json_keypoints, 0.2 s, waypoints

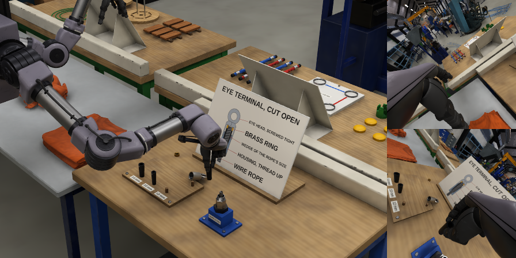R 476 -557 196, 0 0 -100, 84 54 0, 12, tips 15 30 125, 21 57 126, 5 55 125, -12 42 56, -27 38 52. L 622 128 486, 0 0 -100, -100 0 0, 96, tips 15 12 123, 26 -105 124, 5 -106 125, -16 -106 122, -40 -102 103. Base. Camera -727 -1754 1338, 59 63 -51, 73 -69 0
{"right": {"points": [476.6, -556.7, 315.8, 463.1, -565.6, 195.9, 489.7, -548.7, 195.8], "thumb": [15.0, 29.7, 124.5], "index": [21.3, 57.3, 125.9], "middle": [5.0, 55.3, 125.3], "ring": [-11.6, 41.5, 56.4], "little": [-27.4, 38.4, 52.2]}, "left": {"points": [621.7, 128.0, 606.3, 563.6, 127.8, 486.3, 679.6, 127.8, 486.3], "thumb": [15.0, 12.0, 123.1], "index": [25.9, -105.4, 124.4], "middle": [5.0, -106.2, 125.3], "ring": [-16.1, -106.4, 121.7], "little": [-39.7, -102.0, 103.2]}, "base": [0.0, 0.0, 0.000]}

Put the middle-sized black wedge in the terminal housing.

{"right": {"points": [469.4, -600.6, 321.3, 460.7, -606.0, 201.3, 477.9, -595.7, 201.3], "thumb": [17.3, 48.3, 119.1], "index": [20.3, 46.8, 121.9], "middle": [5.0, 47.3, 121.3], "ring": [-11.6, 43.4, 55.6], "little": [-27.3, 39.4, 51.4]}, "left": {"points": [621.9, 128.1, 606.5, 563.9, 128.1, 486.5, 679.9, 128.1, 486.5]}, "base": [0.0, -0.1, 0.000]}
